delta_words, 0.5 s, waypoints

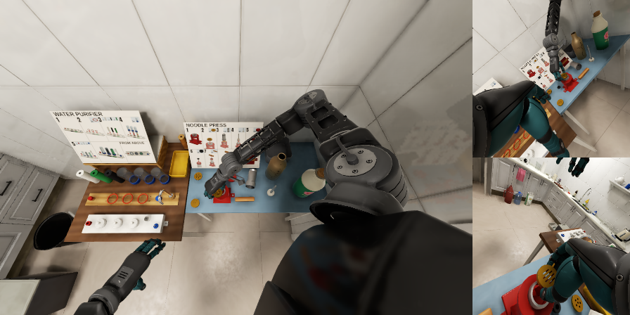R -97 780 201, 1 100 -1, -85 0 -53, 42, tips 15 15 124, 24 73 125, 6 71 125, -10 42 56. L -268 605 -77, -1 100 0, -28 0 -96, 96, tips 15 12 123, 21 -106 124, 4 -106 125, -13 -107 122. Base. Head -60 63. Camera 916, 0 89 45, 100 0 0

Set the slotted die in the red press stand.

R right 16 down 11 away 12 cw 9 close 15t501516497i499491498m500492497r500500500 L right 0 tipaway 0 B500500500 E500500
